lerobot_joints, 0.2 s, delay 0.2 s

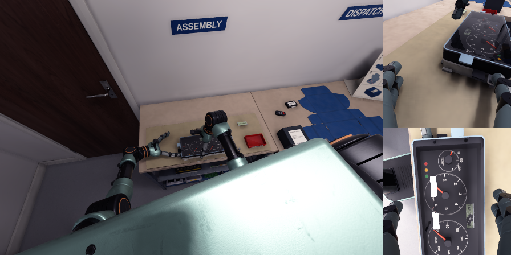R joints -4 -1 101 14 -94 12, 407 -176 90, 5 25 -97, 98 -19 0, 126, tips 0 -75 145, 12 74 147, -12 74 146. L joints 16 -6 42 68 -66 -24, 473 -35 45, 14 -90 -42, -99 -16 2, 126, tips 0 75 145, 12 -74 147, -12 -74 147. Torso joints 933. Base. Head -20 60. Camera 115 -23 828, 47 -17 -87, -34 -94 0
{"right_j1.pos": -4.1, "right_j2.pos": -0.7, "right_j3.pos": 100.7, "right_j4.pos": 13.8, "right_j5.pos": -93.5, "right_j6.pos": 12.0, "right_grip.pos": 100, "right_thumb_x.pos": 0.0, "right_thumb_y.pos": -75.2, "right_thumb_z.pos": 145.2, "right_index_x.pos": 11.5, "right_index_y.pos": 74.3, "right_index_z.pos": 146.8, "right_middle_x.pos": -11.5, "right_middle_y.pos": 74.2, "right_middle_z.pos": 146.4, "left_j1.pos": 16.1, "left_j2.pos": -6.2, "left_j3.pos": 41.9, "left_j4.pos": 67.8, "left_j5.pos": -65.6, "left_j6.pos": -24.3, "left_grip.pos": 100, "left_thumb_x.pos": 0.0, "left_thumb_y.pos": 75.2, "left_thumb_z.pos": 145.4, "left_index_x.pos": 11.5, "left_index_y.pos": -74.1, "left_index_z.pos": 146.5, "left_middle_x.pos": -11.5, "left_middle_y.pos": -74.1, "left_middle_z.pos": 146.5, "t1.pos": 933.2, "forward.pos": 0.0, "left.pos": 0.0, "turn_left.pos": 0.0, "pan.pos": -20.1, "tilt.pos": 59.9}

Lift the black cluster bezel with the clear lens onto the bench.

{"right_j1.pos": -2.1, "right_j2.pos": -4.4, "right_j3.pos": 97.6, "right_j4.pos": 12.4, "right_j5.pos": -92.3, "right_j6.pos": 11.5, "right_grip.pos": 100, "right_thumb_x.pos": 0.0, "right_thumb_y.pos": -74.8, "right_thumb_z.pos": 145.9, "right_index_x.pos": 11.5, "right_index_y.pos": 74.2, "right_index_z.pos": 146.8, "right_middle_x.pos": -11.5, "right_middle_y.pos": 73.8, "right_middle_z.pos": 146.2, "left_j1.pos": 15.9, "left_j2.pos": -6.3, "left_j3.pos": 42.0, "left_j4.pos": 67.7, "left_j5.pos": -65.1, "left_j6.pos": -25.2, "left_grip.pos": 100, "left_thumb_x.pos": 0.0, "left_thumb_y.pos": 72.1, "left_thumb_z.pos": 146.6, "left_index_x.pos": 11.5, "left_index_y.pos": -74.1, "left_index_z.pos": 146.5, "left_middle_x.pos": -11.5, "left_middle_y.pos": -74.1, "left_middle_z.pos": 146.5, "t1.pos": 933.0, "forward.pos": 0.0, "left.pos": 0.1, "turn_left.pos": 0.0, "pan.pos": -20.0, "tilt.pos": 59.9}
